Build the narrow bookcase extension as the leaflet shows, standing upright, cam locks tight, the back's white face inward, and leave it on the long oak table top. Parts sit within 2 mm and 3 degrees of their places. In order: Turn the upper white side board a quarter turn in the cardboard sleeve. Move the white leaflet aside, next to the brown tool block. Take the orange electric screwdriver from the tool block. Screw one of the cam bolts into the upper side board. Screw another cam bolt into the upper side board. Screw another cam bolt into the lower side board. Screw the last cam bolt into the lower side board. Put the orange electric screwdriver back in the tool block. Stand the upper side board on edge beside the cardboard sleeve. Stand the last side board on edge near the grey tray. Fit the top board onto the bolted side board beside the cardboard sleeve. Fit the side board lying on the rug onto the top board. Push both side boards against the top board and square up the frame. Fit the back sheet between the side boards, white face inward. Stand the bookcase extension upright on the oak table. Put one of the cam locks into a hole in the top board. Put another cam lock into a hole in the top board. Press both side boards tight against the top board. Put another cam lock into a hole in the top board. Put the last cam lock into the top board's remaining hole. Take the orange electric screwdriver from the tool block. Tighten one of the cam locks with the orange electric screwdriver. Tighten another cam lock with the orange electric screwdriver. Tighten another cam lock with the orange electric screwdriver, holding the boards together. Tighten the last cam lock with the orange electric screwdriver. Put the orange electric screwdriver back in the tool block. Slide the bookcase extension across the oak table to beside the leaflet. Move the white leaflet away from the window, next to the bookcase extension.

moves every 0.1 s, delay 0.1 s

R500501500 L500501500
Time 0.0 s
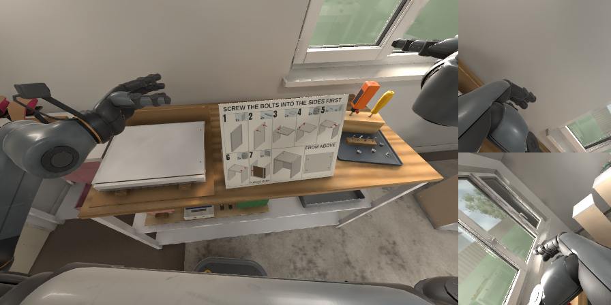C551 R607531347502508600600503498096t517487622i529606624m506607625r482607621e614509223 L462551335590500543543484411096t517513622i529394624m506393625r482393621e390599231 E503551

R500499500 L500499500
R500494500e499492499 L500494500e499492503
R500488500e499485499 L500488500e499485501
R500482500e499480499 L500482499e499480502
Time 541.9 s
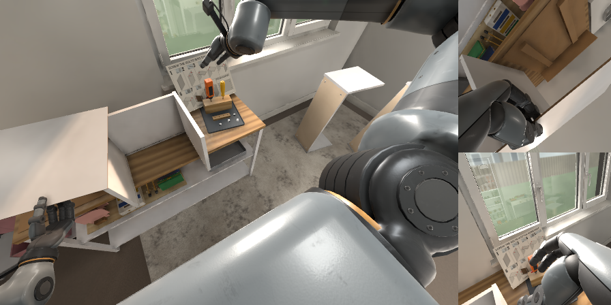C555 R486565387432569524533500594050t517514624i527580625m506580625r484580621e588519319 L369616286472450582517413453000t518455622i525440624m506439623r486441621e407584161 E471555

B494500500
B488500501
B476500502
Lm500506498 B464500503
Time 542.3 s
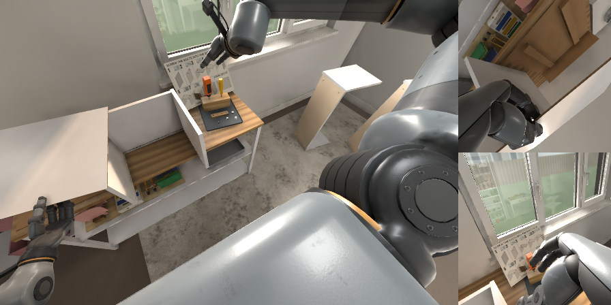C556 R486567387433570523533501594050t517514624i527580625m506580625r484580621e590519315 L369617285472451583516413454000t518455622i525440624m506439623r486441621e409584158 E471555

B453500505
B445500506
B440500506
B437500506
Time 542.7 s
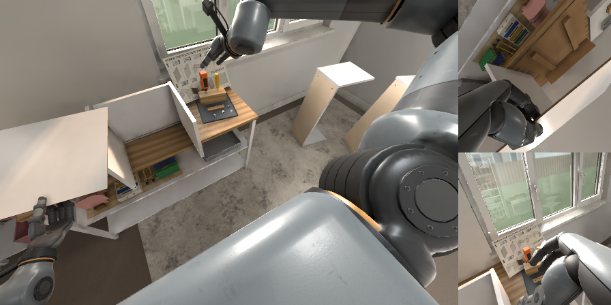C555 R486566387432570524533500594050t517514624i527580625m506580625r484580621e588519320 L369616286472450582517413453000t518455622i525440624m506439623r486441621e406584163 E471555

B436500507
B436499507
B439500506
B444500504
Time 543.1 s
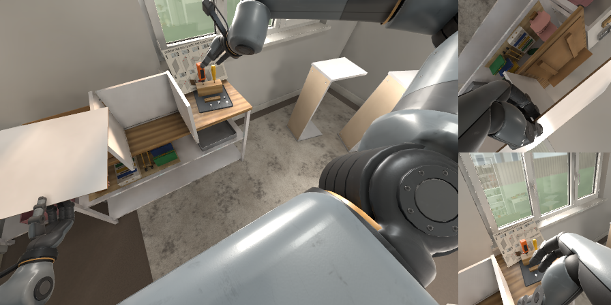C555 R486566387432570524533500594050t517514624i527580625m506580625r484580621e588519319 L369616286472451582516413453000t518455622i525440624m506439623r486441621e406584162 E471555

B452500503
B462500504
B473500502
B485500501
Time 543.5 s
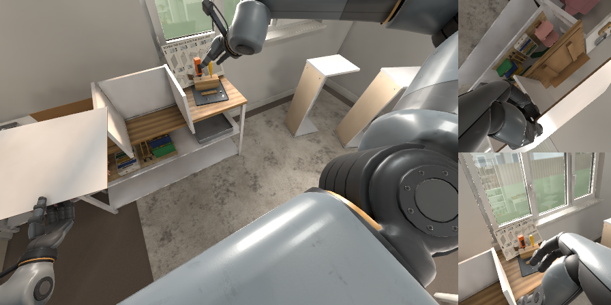C555 R486565387432569524533500594050t517514624i527580625m506580625r484580621e588519318 L368616286472450582517413453000t518455622i525440624m506439623r486441621e407584161 E471555

hold
hold
R499503503
hold
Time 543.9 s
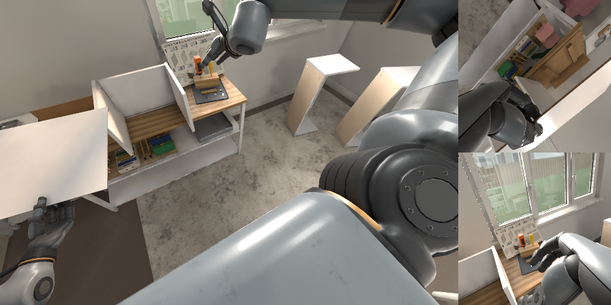C555 R486566387432570524533500594050t517514624i527580625m506580625r484580621e590519316 L369616286472451582516413453000t518455622i525440624m506439623r486441621e408584159 E471555

hold
hold
hold
hold
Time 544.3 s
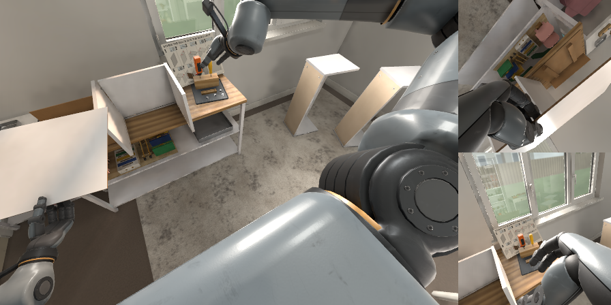C555 R486566387432570524533500594050t517514624i527580625m506580625r484580621e589519317 L369616286472450582516413453000t518455622i525440624m506439623r486441621e408584159 E471555

hold
hold
E505498
E527491
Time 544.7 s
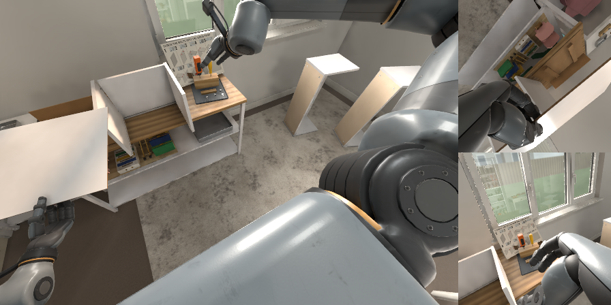C555 R486566387432570524533500594050t517514624i527580625m506580625r484580621e590519316 L369616286472451582516413453000t518455622i525440624m506439623r486441621e408584159 E471555

E558482
E587474
E600470
E591473
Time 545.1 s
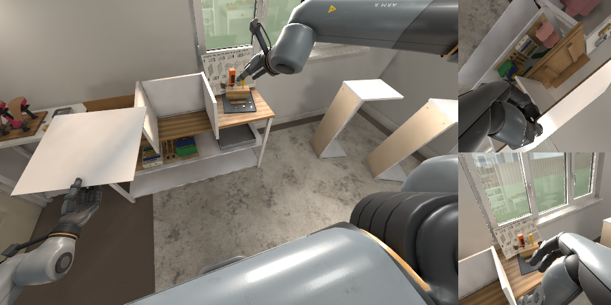C551 R526567385440570540556500583050t517514624i527580625m506580625r484580621e608521290 L386618316493451587504413451000t518455622i525440624m506439623r486441621e393585184 E486551

E563481
hold
hold
hold
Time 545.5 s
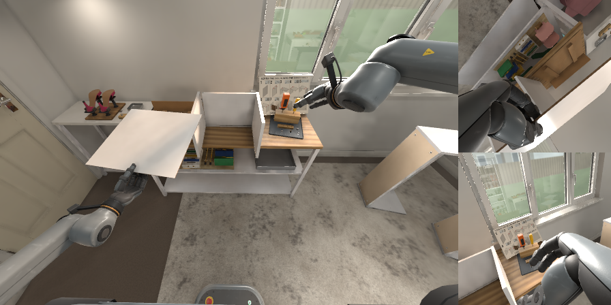C546 R566569372453570554576500565050t517514624i527580625m506580625r484580621e620522259 L413619343517451585491413451000t518455622i525440624m506439623r486441621e384587213 E501546

hold
hold
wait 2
Le496494503
Le492488507
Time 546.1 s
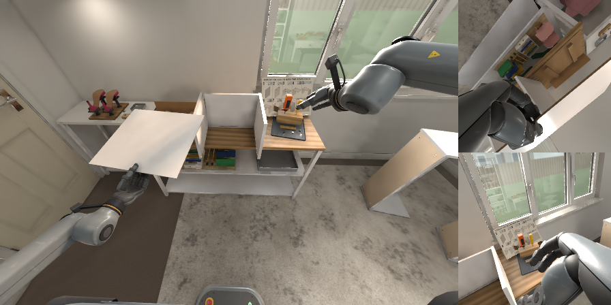C546 R567569372454570555576500564050t517514624i527580625m506580625r484580621e620522258 L414619344517450585490413451000t518455622i525440624m506439623r486441621e384587214 E502546

Lm500505499e490485511
Le488481513
Le488478516
Le489478517
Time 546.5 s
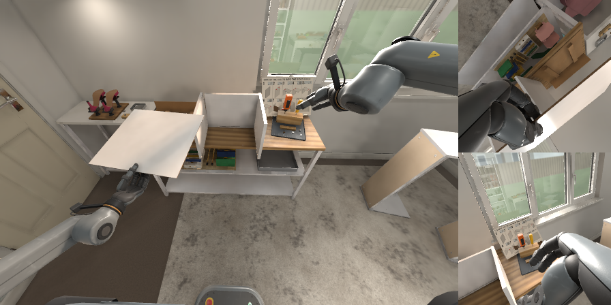C546 R567569372454570555576500564050t517514624i527580625m506580625r484580621e620522258 L414619344518451585490413452000t518455622i525440624m506439624r486441621e380581219 E502546

L504495500501499500500e494486509
L511488502500497501500e502504494
L519480504498495501500e508518486
L524474504498493501500e507518491
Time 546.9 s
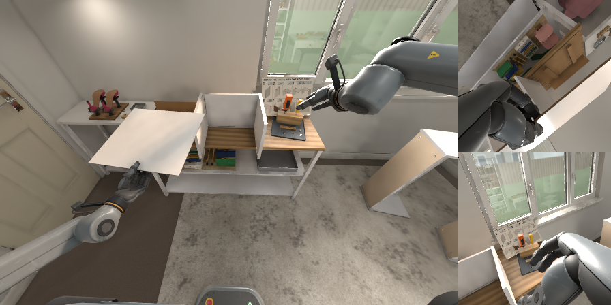C546 R567569372454570555576500564050t517514624i527580625m506580625r484580621e621522258 L418616344515453587493412453000t518455622i525440624m506439624r486441621e378577222 E502546

L528471505497493502500e500505507
L535470506496493502500e494495527
L542473506496493502500e496501538
L547481504497494502500e505520539
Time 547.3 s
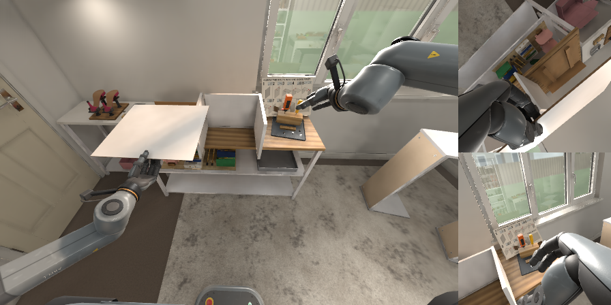C546 R567569372454570555576500564050t517514624i527580625m506580625r484580621e620522258 L431604347507459591499409459000t518455622i525439624m506439624r486441621e378580226 E502546

L551488501498496502500e515536537
L554494498e524544534
L556498495
L555500492
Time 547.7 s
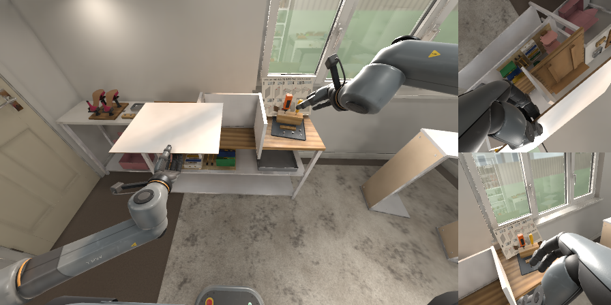C546 R567569372454570555576500564050t517514624i527580625m506580625r484580621e620522258 L453599347503463593503407463000t518455622i525440624m506439624r486441621e384593242 E502546

L554499489
L553499486
L552500484
L551499483
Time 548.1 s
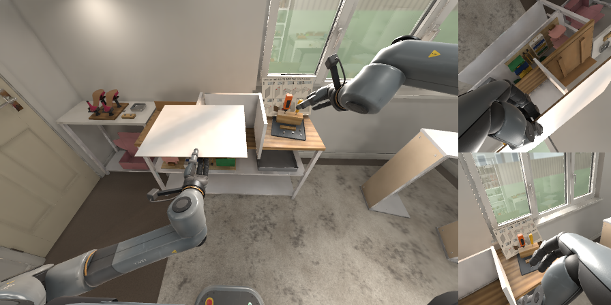C546 R567569372454570555576500564050t517514624i527580625m506580625r484580621e620522258 L477599342503463593503407463000t518455622i525439624m506439624r486441621e401610253 E502546

L550499483
L545499484
L537499486
L527499490
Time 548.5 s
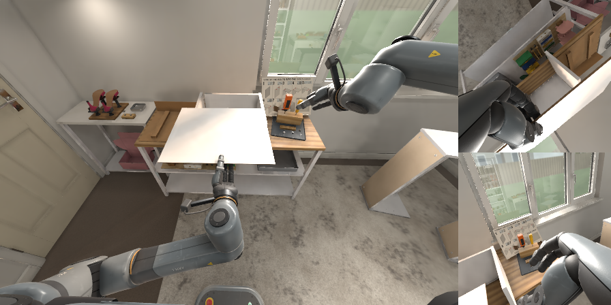C546 R567569372454570555576500564050t517514624i527580625m506580625r484580621e620522258 L497599335503463593503407463000t518455622i525439624m506439624r486441621e420619259 E502546

L517500494502501500500
L507500497
hold
hold
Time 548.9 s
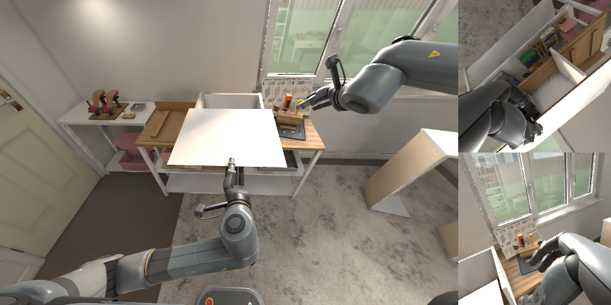C546 R567569372454570555576500564050t517514624i527580625m506580625r484580621e620522258 L504598333504463593503407463000t518455622i525439624m506439624r486441621e428622261 E502546

hold
hold
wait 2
L499501499
hold
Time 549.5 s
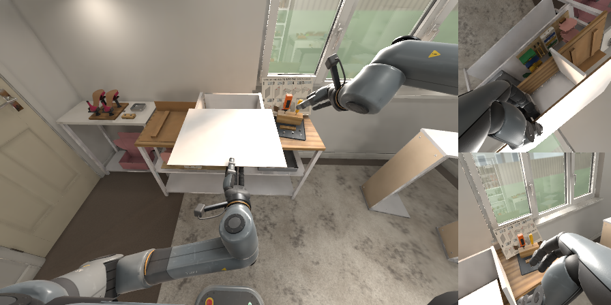C546 R567569372454570555576500564050t517514624i527580625m506580625r484580621e620522258 L504598333504463593503407463000t518455622i525439624m506439624r486441621e427622261 E502546

hold
hold
R500502499 L500501500
R500505499e500503499 L500504500e502503503
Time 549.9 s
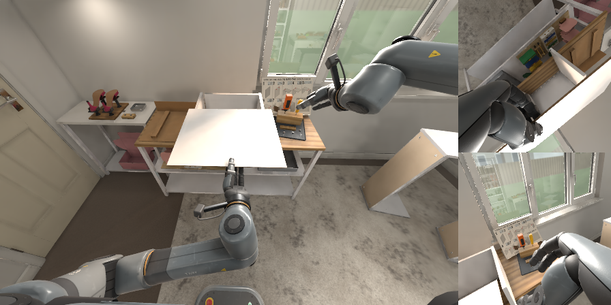C546 R567569372454570555576500564050t517514624i527580625m506580625r484580621e620522258 L504599333504463593502407463000t518455622i525439624m506439624r486441621e427622261 E502546

R500508500e500507499 L500507500t504471483e502507503
R499511500e500511500 L500511500e502510503
R500515500e500514500 L500514500e502513502
R500519499e500517499 L500518500e502517502
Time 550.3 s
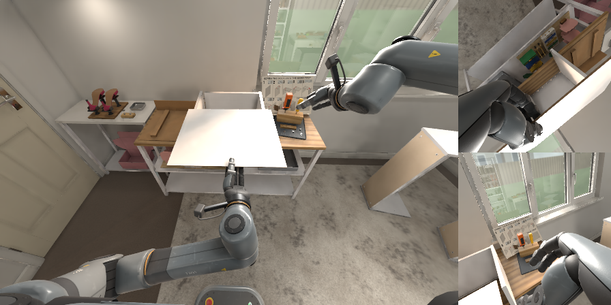C546 R567569372454570555576500564050t517514624i527580625m506580625r484580621e620522258 L504599333504463593503407463000t517455622i525440624m506439624r486441621e427621261 E502546

R500521499e500520499 L500520499e502520502
R500523499e500522500 L500523499e501521502
R500527500e500522500 L500526500e500521501
R499528500e500522501 L500527500e500521501
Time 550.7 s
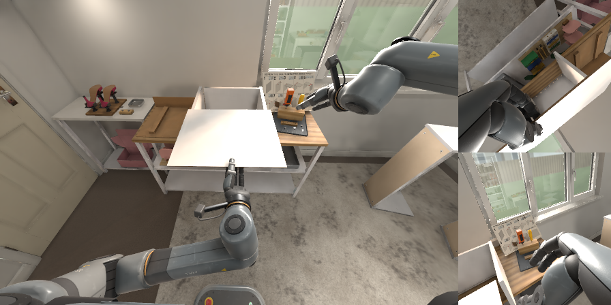C546 R567569372454570555576500564050t517514624i527580625m506580625r484580621e620522258 L504599333504463593503407463000t517455622i525439624m506439624r486441621e427622261 E502546

R499524499e500522500 L499524500e501521502
R500522499e500521499 L499522500e501521502
R500522499e500521499 L499521500e502521502
R500523499e500522500 L500522499e501521502
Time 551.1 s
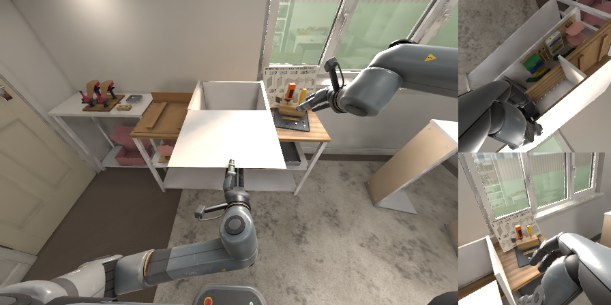C546 R567571372454570555576500564050t517514624i527580625m506580625r484580621e620522258 L504600333504463593503407463000t517455622i525439624m506439624r486441621e427621261 E502546

R499523500e500522500 L500523499e501521502
R500523500e500521500 L500523500e501521502
R500522499e500521499 L500521500e502521502
R500522499e500521499 L500520500e502521502
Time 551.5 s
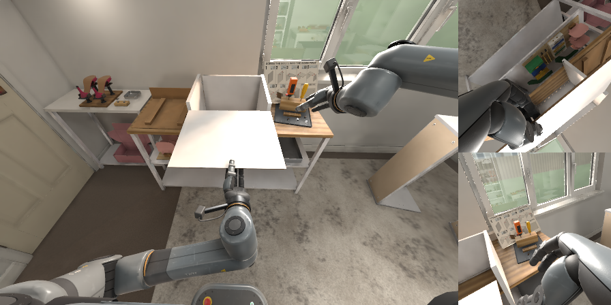C546 R567571372454570555576500564050t517514624i527580625m506580625r484580621e620522258 L504601333504463593503407463000t517455622i525439624m506439624r486441621e427621261 E502546

R500523499e500521500 L500521500e501521502
R500522500e500521500 L499521500e501521502
R499522500e500521500 L499522500e501521502
R499523500e500522500 L500523500e501521502
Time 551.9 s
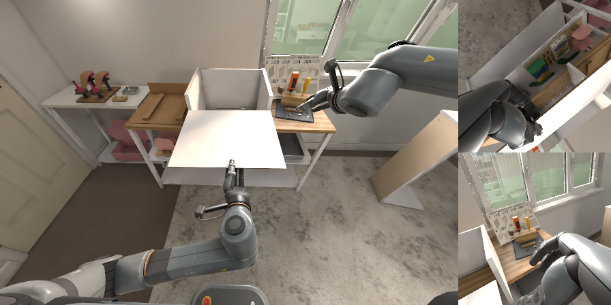C546 R567571372454570555576500564050t517514624i527580625m506580625r484580621e620522258 L504600333504463593503407463000t517455622i525439624m506439624r486441621e427622261 E502546

R500522499e500521499 L500522499e502521502
R500523499e500521499 L500522499e502521502
R500523499e500522499 L500523500e501521502
R500522499e500522499 L500522500e502521502
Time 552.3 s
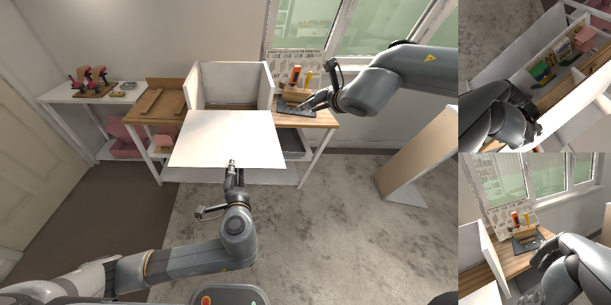C546 R567571372454570555576500564050t517514624i527580625m506580625r484580621e620522258 L504600333504463593503407463000t517455622i525439624m506439624r486441621e427622261 E502546

R500522500e500521499 L500521500e502521502
R500523500e500521500 L500521500e501521502
R500523499e500521500 L499522500e501521502
R500522499e500521499 L499522500e501521502
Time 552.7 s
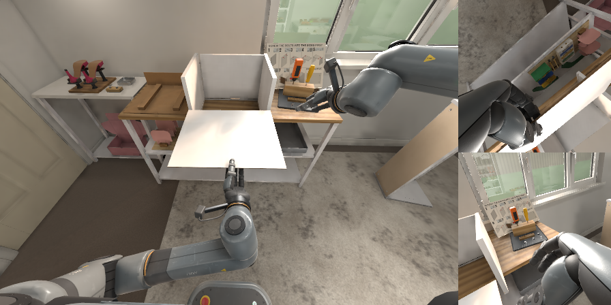C546 R567571372454570555576500564050t517514624i527580625m506580625r484580621e620522258 L504600333504463593503407463000t517455622i525439624m506439624r486441621e427622261 E502546

R499523500e500522500 L500523499e501521502
R500523500e500522500 L500522499e502521502
R500523500e500522499 L500522500e502521502
R500522499e500522499 L500521500e502521502
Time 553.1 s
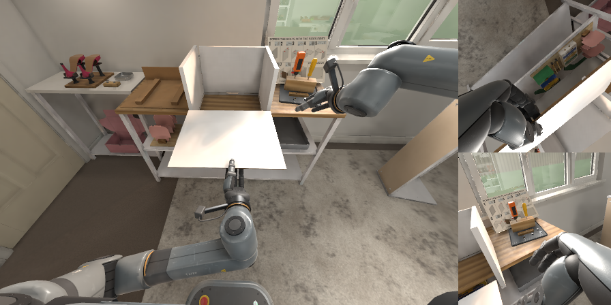C546 R567571372454570555576500564050t517514624i527580625m506580625r484580621e620522259 L504600333504463593503407463000t517455622i525439624m506439624r486441621e427622261 E502546

R500522499e500521499 L500522500e501521502
R500523499e500521499 L500522500e501521502
R500523500e500521500 L500522500e501521502
R499522500e500521500 L500522500e501521502
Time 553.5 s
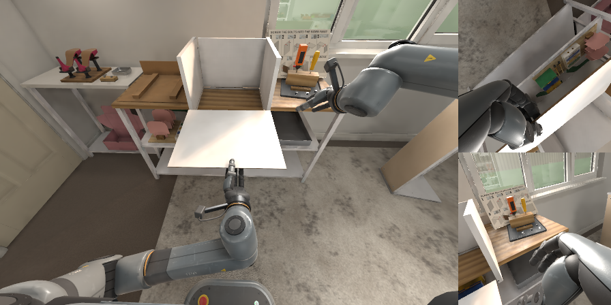C546 R567571372454570555576500564050t517514624i527580625m506580625r484580621e620522258 L504600333504463593503407463000t517455622i525439624m506439624r486441621e427622261 E502546

R499521500e500521499 L499520500e502521502
R500518499e500521498 L499517500e502521503
R500515499e500518498 L500514500e503518504
R500511499e500512499 L500511499e503512503
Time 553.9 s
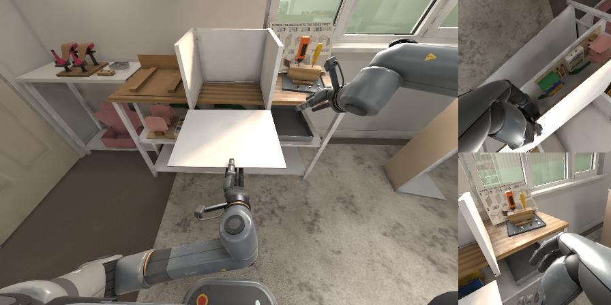C546 R567570372454570555576500564050t517514624i527580625m506580625r484580621e620522258 L504599333504463593503407463000t517455622i525439624m506439624r486441621e427622261 E502546

R500507500e500507499 L500507499e502506501
R500504500 L500504500e501502501
Le501500502
hold
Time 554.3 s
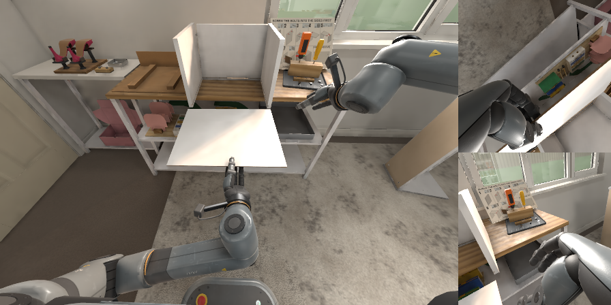C546 R567569372454570555576500564050t517514624i527580625m506580625r484580621e620522258 L504598333504463593503407463000t517455622i525439624m506439624r486441621e428622261 E502546

hold
hold
E499489
E499466
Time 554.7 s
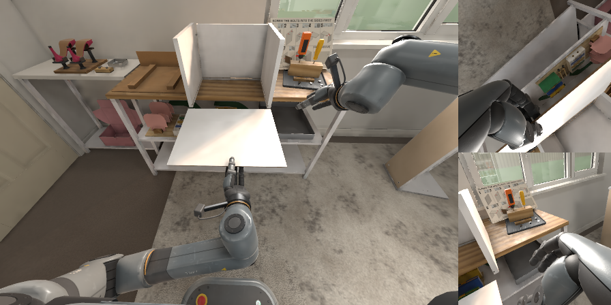C546 R567569372454570555576500564050t517514624i527580625m506580625r484580621e620522258 L504598333504463593503407463000t517455622i525439624m506439624r486441621e427622261 E502546

E499444
E499436
E499451
hold
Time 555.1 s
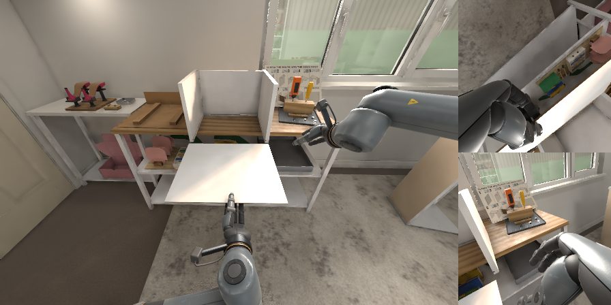C534 R566573370453570555576500565050t517514624i527580625m506580625r484580621e620527257 L503603331503463593503407463000t517455622i525439624m506439624r486441621e427626259 E502534

hold
Lt506471483r499502499
hold
hold
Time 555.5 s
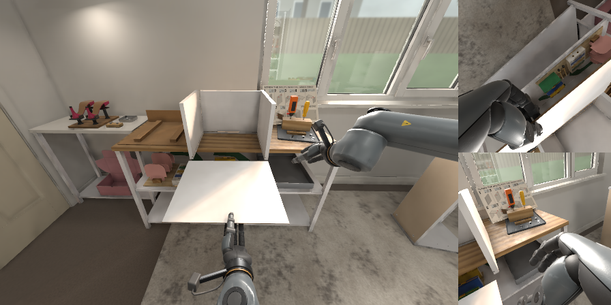C530 R566575370453570554576500565050t517514624i527580625m506580625r484580621e620528257 L503605331503463593503407463000t517455622i525439624m506439624r486441621e427628259 E501530

hold
R497503506501503501500
R494506515503506501500t500501500i500499500m500499500r500499500
R490508524504508502500
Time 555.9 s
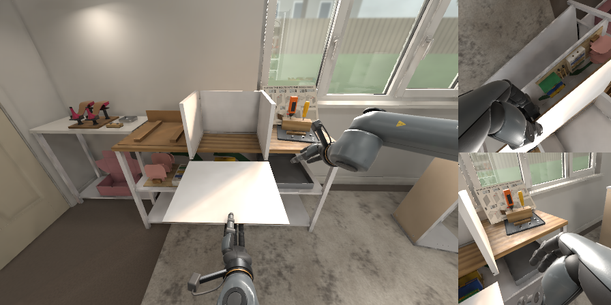C530 R565575372454569557578500563050t517514624i527580625m506580625r484580621e619528258 L503605331503463593503407463000t518455622i525439624m506439624r486441621e427628259 E501530

R488510529505510502500 Lm500506498r499501500
R486511533506512502500
R485511535507514503500i500499500m500499500r500499500
R485511536507514503500e468502541
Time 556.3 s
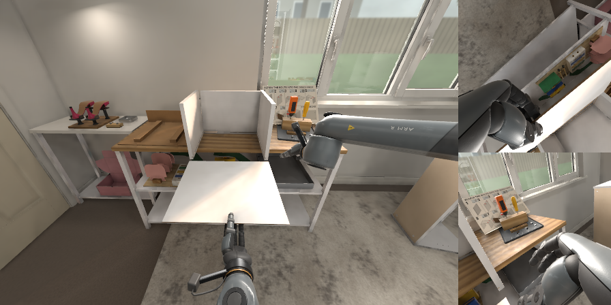C530 R560579386462563568587498550048t517514624i526579625m506579625r485579621e612528273 L503605331503463593503407463000t518455622i525439624m506439624r486441621e427628259 E501530

R486511536506514503500
R485511536506513503500t500501500
R485512535507513503500t500500499r500499500
R486511532506513502500t500505500i500497500m500498500
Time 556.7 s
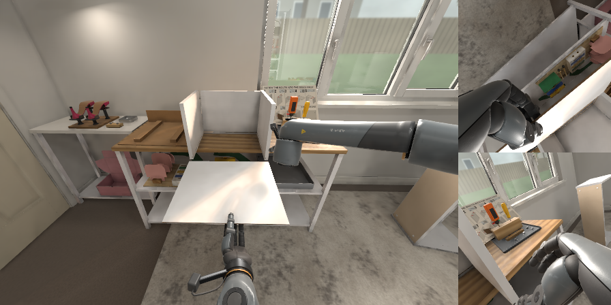C530 R555584402474554580595499531047t517515624i526578625m506578625r485579621e597531290 L503605331503463593503407463000t518455622i525439624m506439624r486441621e427628259 E501530

R488510529505511502500t500501500i500499500m500499500
R490507523505508502500
R494505515503506501500
R497503507
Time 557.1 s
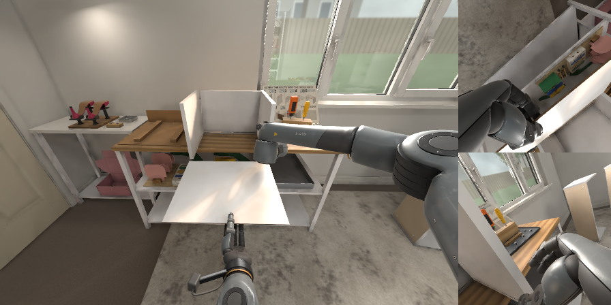C530 R550587414485548587599500517044t517517624i526577625m506577625r485578621e582538301 L503605331503463593503407463000t518455622i525439624m506439624r486441621e427628258 E501530

R499501502501501500500
hold
hold
R501502506m500499500r500498500
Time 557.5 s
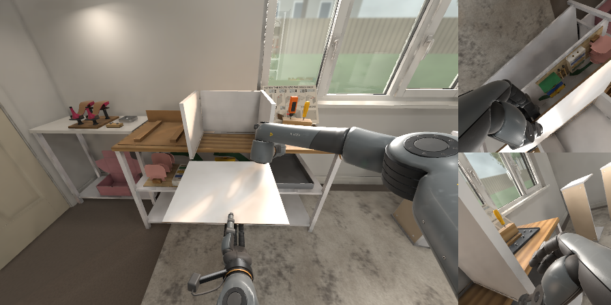C530 R550587415487547587599500515045t517516624i526577625m506577625r485578621e579540303 L503605331503463593503407463000t518455622i525439624m506439624r486441621e427628258 E501530

R501504513t500504500i500497500m500498500r500497500
R501505515t500502500i500498500m500497500r500498500
R502504515t500504500i500498500m500498500r500497500
R501504514t500509498i500495499m500496499
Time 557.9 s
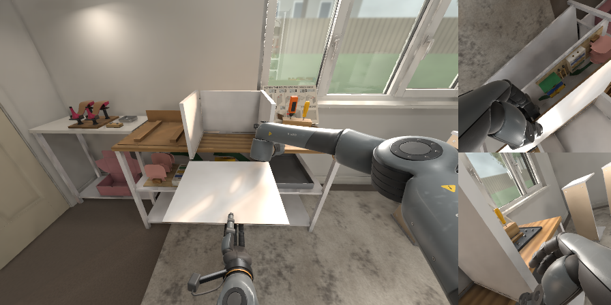C530 R550589420487547587599500515040t517518624i526575625m506575625r485576621e576542304 L503605331503463593503407463000t518455622i525439624m506439624r486441621e427628258 E501530

R501504513t500502500i500499500m500499500
R500502508t500507499i500495500m500497500r500499500
Rt500497500i500500501m500500501
Rt500497500m500500499
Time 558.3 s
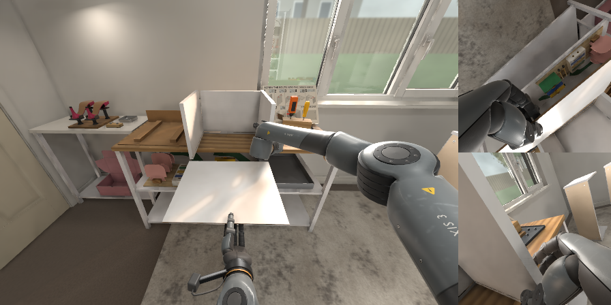C530 R551590425487547587599500515032t517524623i526572625m506573625r485574621e572545306 L503605331503463593503407463000t518455622i525439624m506439624r486441621e427628258 E501530

Rt500500501i500498500m500497500r500497500
Rt500503501i499493500m500494500r500495500
Rm500496500
Rt500505500i499494500m500495500r500495500
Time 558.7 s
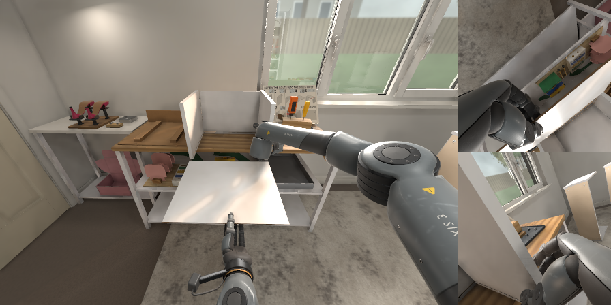C530 R551590425487547587599500515028t517524624i525568625m506569625r485570621e572545306 L503605331503463593503407463000t518455622i525439624m506439624r486441621e427628258 E501530

Rt500505500i499493500m500495500r500495500
Rt500505500i499493500m500495500r500495500
Rt500505500i500498500m500495500r500495500
Rt500503500i500500499m500495500r500495500
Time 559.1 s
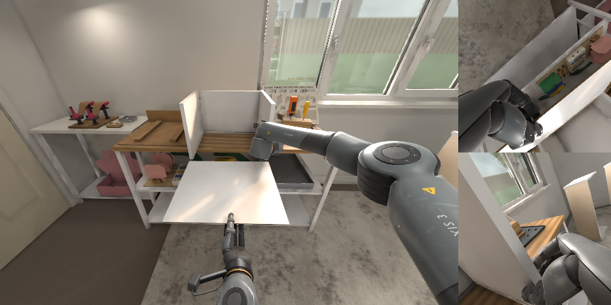C530 R551589425487547587599500515018t517529624i525563626m506563625r486564621e572545306 L503605331503463593503407463000t518455622i525439624m506439624r486441621e427628258 E501530

Rt500500499m500495500r500495500
Rt500503499i500495499m500499500r501494500
Rt500510497i499491498m500498498r501494500
Rt501517495i499489497m500497497
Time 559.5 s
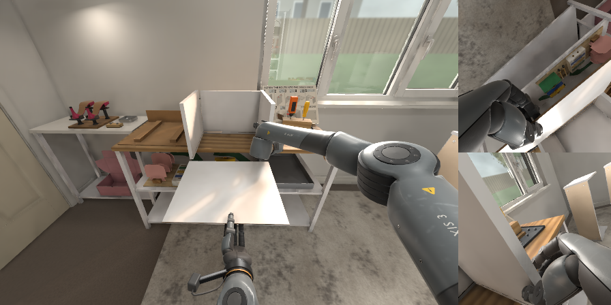C530 R551589425487547587599500515016t517529624i525562625m506561625r486558621e572545306 L503605331503463593503407463000t518455622i525439624m506439624r486441621e427628258 E501530

Rt501521493i499488496m500495497r500497499
R500501499r500496498
Ri499488496m500496499
Rt502519494 Lt505471483i499518493r499502499
Rr500497499
hold
R501501499 Lr499501500
R503501499
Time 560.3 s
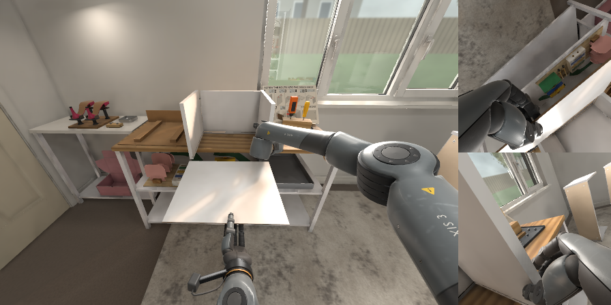C530 R551590425487547587599499515013t517531623i525561625m506560624r487557621e572545306 L503605331503463593503407463000t518455622i525439624m506439624r486441620e427628258 E501530

R504501498
R505501498
Lr499502499
hold
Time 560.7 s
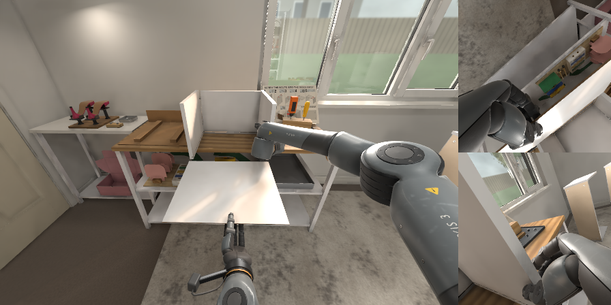C530 R552590425487547587599499515013t517531623i525561625m506560624r487557621e573545306 L503605331503463593503407463000t518455622i525439624m506439624r486441621e427628258 E501530

hold
Lr499501500
hold
hold
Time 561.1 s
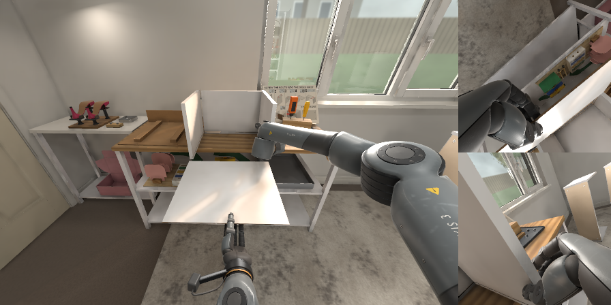C530 R553590425487547587599499515013t517531623i525561625m506560624r487557621e574545306 L503605331503463593503407463000t518455622i525439624m506439624r486441621e427628258 E501530

hold
hold
hold
Lr499502499
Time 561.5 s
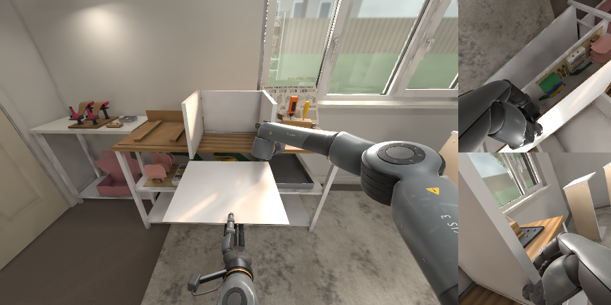C530 R553590425487547587599499515013t517531623i525561625m506560624r487557621e574545306 L503605331503463593503407463000t518455622i525439624m506439624r486441621e427628258 E501530

Lt504471483r499502499
Lr499501500
Lr499501500
Lt505471483r499501500
